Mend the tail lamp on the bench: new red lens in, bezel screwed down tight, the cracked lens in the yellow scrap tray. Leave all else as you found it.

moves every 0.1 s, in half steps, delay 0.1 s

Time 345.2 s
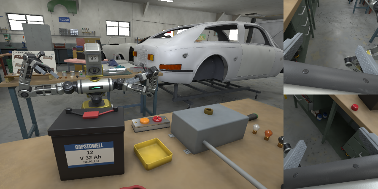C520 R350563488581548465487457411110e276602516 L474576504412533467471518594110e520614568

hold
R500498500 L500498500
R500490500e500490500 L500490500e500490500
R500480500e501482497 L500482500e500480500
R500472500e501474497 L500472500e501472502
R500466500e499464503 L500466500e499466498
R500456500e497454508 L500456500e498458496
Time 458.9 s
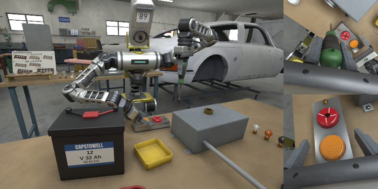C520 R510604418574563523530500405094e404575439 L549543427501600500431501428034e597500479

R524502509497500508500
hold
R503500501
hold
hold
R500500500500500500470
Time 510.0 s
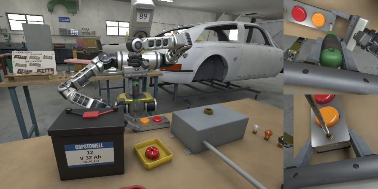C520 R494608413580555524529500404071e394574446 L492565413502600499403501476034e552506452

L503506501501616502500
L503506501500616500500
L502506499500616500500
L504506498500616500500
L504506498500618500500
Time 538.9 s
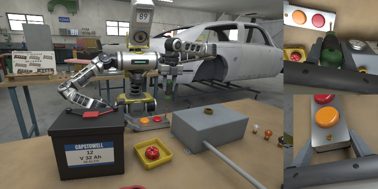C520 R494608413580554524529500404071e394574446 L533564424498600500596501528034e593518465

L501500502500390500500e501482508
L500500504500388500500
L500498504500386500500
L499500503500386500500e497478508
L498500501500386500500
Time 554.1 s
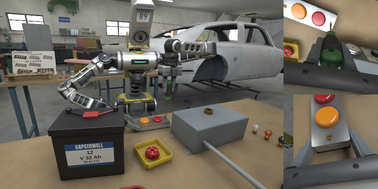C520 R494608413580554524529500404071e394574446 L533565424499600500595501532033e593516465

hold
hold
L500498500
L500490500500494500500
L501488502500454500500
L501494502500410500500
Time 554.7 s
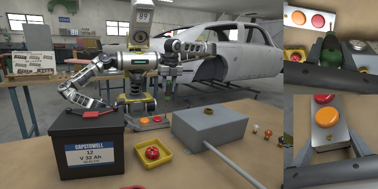C520 R494608413580554524529500404071e394574446 L533565424499600501597501524033e592517465

L501500502500390500500e502480510
L502500504500388500500
L501500502500388500500
L499500503500386500500e498478510
L499500503500386500500
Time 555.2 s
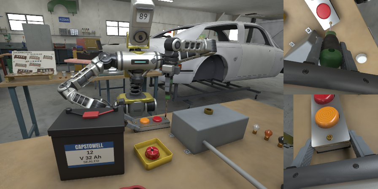C520 R494608413580554524529500404071e394574446 L533564425499600500537501593033e592512467

L499498503498386501500
L496500502498386501500
L496500502500386500500e489474505
L498500501500386500500
L497500499500386500500
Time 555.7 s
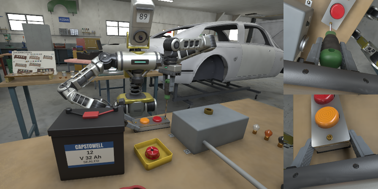C520 R494608413580554524529500404071e394574446 L532564425500600499436501577033e591506469

L497500499500386500500e485474505
L497498499500386500500
L497500499500386500500
L499500498500386500500e481472506
L499500498500386500500
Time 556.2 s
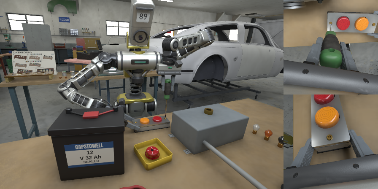C520 R494608413580554524529500404071e394574446 L532564425501600499402501480033e587499470

L498498496500386500500
L500500496500386500500
L501500497500386500500
L502500499500386500500e477470512
L502500499500394500500
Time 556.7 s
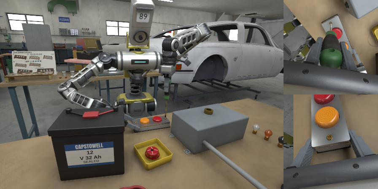C520 R494608413580554524529500404071e394574446 L532564424501600501471501404033e582492472

L502508499500434500500
L500516500500486500500
L498512501500544500500
L498506501500590500500
L499506503500612500500
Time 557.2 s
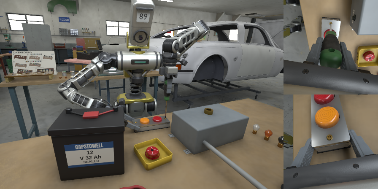C520 R494608413580554524529500404071e394574446 L532565424501600501507501400033e580490473

L499506503500616500500
L501506502500616500500
L502506504500618500500e519526494
L503506503501618502500
L503506501500616500500
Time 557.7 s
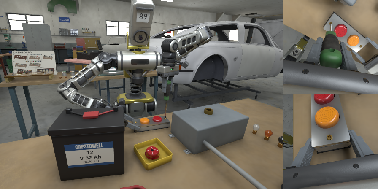C520 R494608413580554524529500404071e394574446 L532566425502600500417501444033e585497470

L503506501500616500500
L503506501500616500500e517526495
L504506500501616502500
L504506500501616502500
L504506500500618500500e514526496
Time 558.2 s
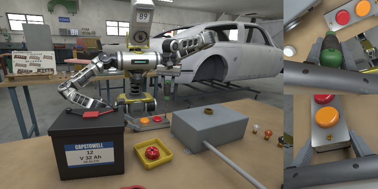C520 R494608413580554524529500404071e394574446 L532566425501600499411501546033e589504469

L502506499500618500500
L504506498500616500500
L504506498501616502500e509522496
L504506498501616502500
L501506497500616500500
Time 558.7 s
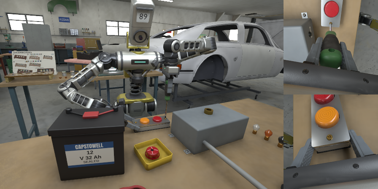C520 R494608413580554524529500404071e394574446 L533566425499600499498501600033e592510467

L501506497500616500500
L501506497500616500500
L501506497501618502500e501518493
L500506496501610502500
L499506498500568500500
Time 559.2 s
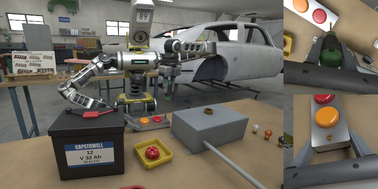C520 R494608413580554524529500404071e394574446 L533566424499600500587501549033e593515466

L500506500500526500500
L500506500
hold
hold
L500498500
L500490500500494500500
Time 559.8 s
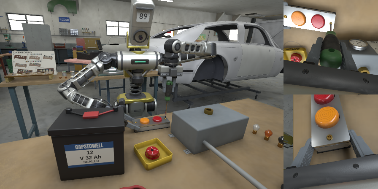C520 R494608413580554524529500404071e394574446 L533566424499600501598501521033e592517465

L501490502500454500500
L502496504500410500500
L502500504500390500500e500478511
L501498502500386500500
L501498502500386500500
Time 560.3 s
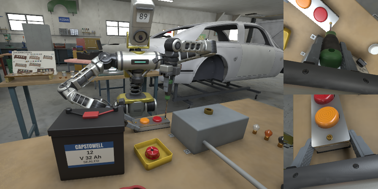C520 R494608413580554524529500404071e394574446 L533564425499600500564501577033e593514466

L499500503500386500500
L499500503500386500500e495476509
L497500503500386500500
L496498502500386500500
L498500501500386500500
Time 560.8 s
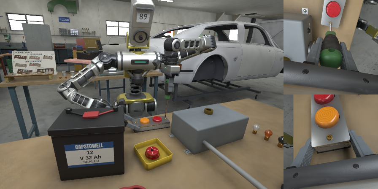C520 R494608413580554524529500404071e394574446 L533564425499600499463501593033e591508468

L498500501499386498500e487472506
L497500499499386498500
L497500499500386500500
L497500499500388500500
L497500499500388500500e482470508
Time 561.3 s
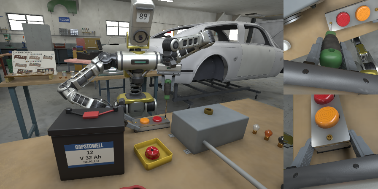C520 R494608413580554524529500404071e394574446 L532564425501600499401501512033e588502470

L499500498498386501500
L499498498500386500500
L499500498500386500500
L498500496500386500500
L501500497500386500500e475470509
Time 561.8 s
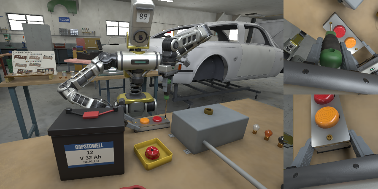C520 R494608413580554524529500404071e394574446 L532564425501600500442501419033e584494472

L501500497500386500500
L501500497500394500500
L502508499500434500500
L502514499500484500500
L501512502500540500500
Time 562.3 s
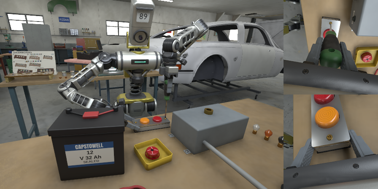C520 R494608413580554524529500404071e394574446 L532565424501600501520501402033e578488474

L498506501500582500500
L499506503500602500500
L499506503500606500500
L501506502500608500500
L501506502500608500500e519524494
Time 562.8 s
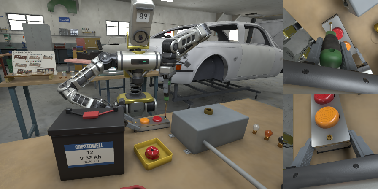C520 R494608413580554524529500404071e394574446 L531566425502600501445501417033e582493471

L502506504500606500500
L502506504500600500500
L503506501500564500500
L502506499501524502500
hold
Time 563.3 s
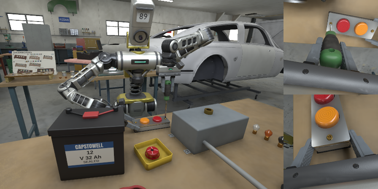C520 R494608413580554524529500404071e394574446 L532566425502600499402501478033e586499470

hold
L500506500500528500500
L501506502500556500500
L503506501500566500500
L503506501500568500500e508512499
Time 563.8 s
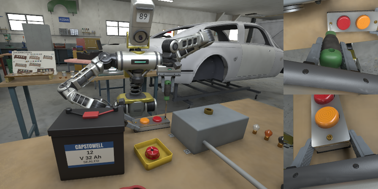C520 R494608413580554524529500404071e394574446 L532566425501600499400501503033e587501469

L503506501500568500500
L503506501500568500500
L503506501500568500500
L502506499500570500500
L502506499500572500500
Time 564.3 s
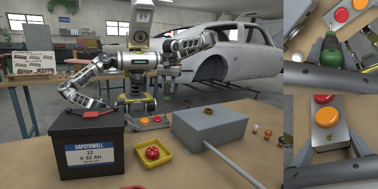C520 R494608413580554524529500404071e394574446 L532566425501600499419501559033e590504469

L502506499500566500500
L502506499500544500500
hold
hold
hold
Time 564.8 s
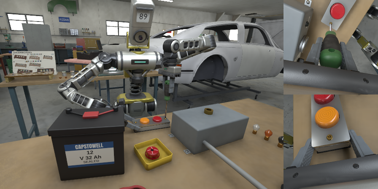C520 R494608413580554524529500404071e394574446 L532566425500600499445501583033e591507468

L502506499500530500500e503502501
L502506499500554500500
L502506499500564500500
L502506499500566500500
L502506499500566500500
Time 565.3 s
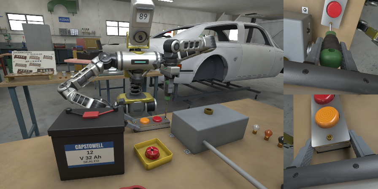C520 R494608413580554524528500404071e394574446 L533566425500600499475501597033e591508468

L502506499500562500500
L500506500500542500500
L500506500500522500500
hold
hold
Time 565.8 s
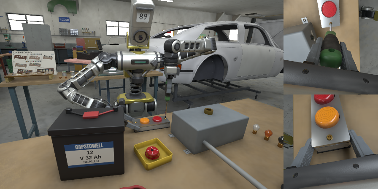C520 R494608413581554524528500404071e394574446 L533566425499600499505501600033e592511467

L501506502500500500500
R500500500500498500523 L501502502500492500500
L500486500500492500500
L500470500e496482506
L500464500500498500500e495478509
R498498501 L499468498
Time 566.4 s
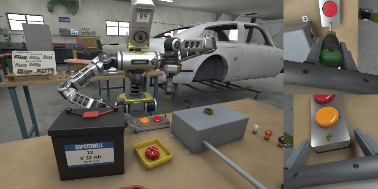C520 R494608413580554524529500404094e394574446 L533563425499600499501501600033e592509468

R493490499 L498468495499496503500
R485476496500500500497 L495468489500494504500
R482452493 L495476483501490506500
R484432489501500497493 L493486479499488507500
R499416487502502495500 L493492479498488510500
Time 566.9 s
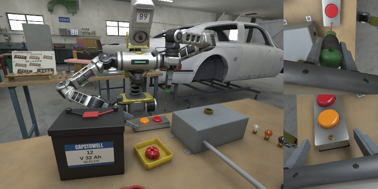C520 R491602413580554524529500404091e392572446 L532554423496600499496501600033e590506468

R517408490501502493493 L491492480498488516500
R529404491501502493500 L488492479496488526500
R536402493503502492493 L486490478495488533500
R537400495505504491500 L485490476493488538500
R536400493502504490493 L483490477493490543500
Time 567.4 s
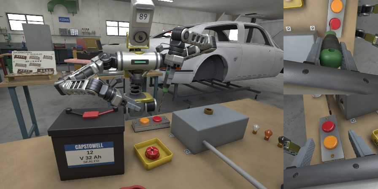C520 R496577410584549524527500404071e394566441 L529552417478597495484501599033e593509469

R536402493502504490500e527470468 L481492482492492547500
R536410493503504492497 L480494485490494551500
R538432496501502493500 L477496488487496554500
R540458502 L477498493485498555500
R542486505501502497500 L482500495488498542500
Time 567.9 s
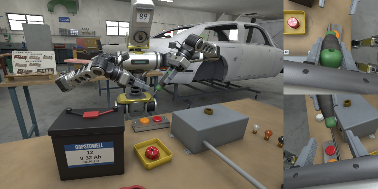C520 R506553408588542522524500403061e402559432 L524550412438577485476500597033e604522474

R543508507 L489500496492500527500e516528517
R539516509 L495498498498500514500e509514509
R532516508 L498500501500500504500
R522510505
R512506503
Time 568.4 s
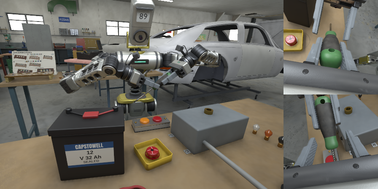C520 R516553410589541521523500403061e409559429 L521550411422559480475501597033e608531478

R505504502
hold
R500500500
hold
R500500500500500500460
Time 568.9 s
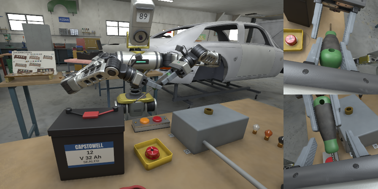C520 R518554410589541521523500403061e410560429 L521550411422559480476501597033e608531478

R500500500500500500460
R500500500500500500460
R499500498500500500490
R499500498500500500490
R499500498500500500490
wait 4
L501500502500502500527
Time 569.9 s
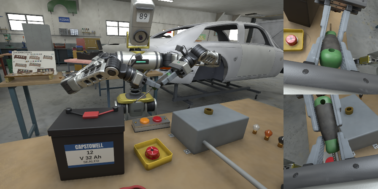C520 R518554411589541521523500403029e410560429 L521550411422559479475501597033e608530478

hold
L500500500
hold
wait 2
R503500501 B500500501
B500500506
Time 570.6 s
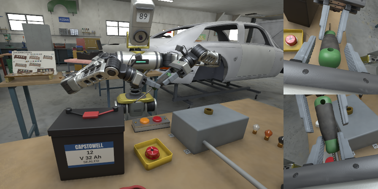C520 R518554410589541521523500403029e410560429 L521550411422559480476501597060e608531478

B500500513
R500500500 B500500521
L503500501 B500500529
B500500536
R503500501 B500500542
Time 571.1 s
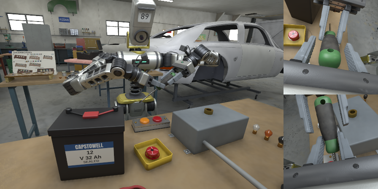C520 R525554412587541527529500404029e416560424 L527550414423559475470501595060e610531485

B500500548
L500500500500498500500 B500500554
B500500559
L503500501 B500500564
B500500569
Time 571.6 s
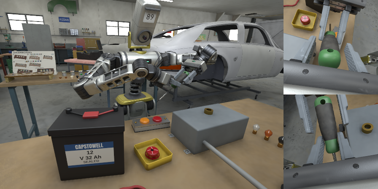C520 R545554421581541543547500412029e435560412 L547550423430559461452501588060e614531509

B500500573
B500500576
B500500579
B500500581
R501500502 B500500582
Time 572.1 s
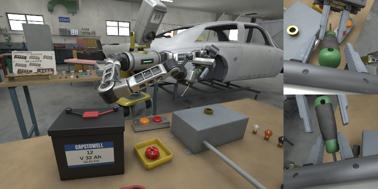C520 R570554440565541564570500428029e467560401 L572550443444559443429501571060e612531544

B500500583
B500500584
B500500583
B500500581
B500500580
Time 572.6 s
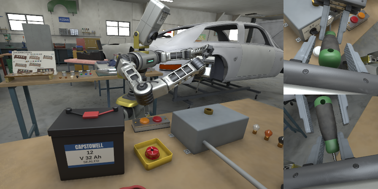C520 R590555469542541581589500454029e506560400 L592550472464559428411501545060e598531582

B500500578
B500500574
B500500570
B500500567
B500500562
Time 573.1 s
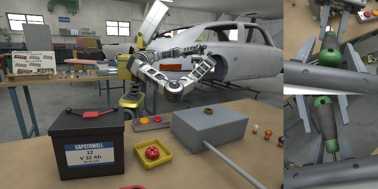C520 R600555501517541590598500481029e539560409 L601550503487559421402501517060e576531610

B500500557
R499498498 B500500551
L499500498 B500500545
R501500497 B500500538
B500500531
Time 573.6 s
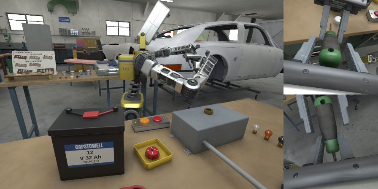C520 R602554524498541591600500502029e561560422 L601550527503559420400501496060e555531626

B500500525
R499500498 B500500518
R499500498 L501500497500502500500 B500500510
hold
hold
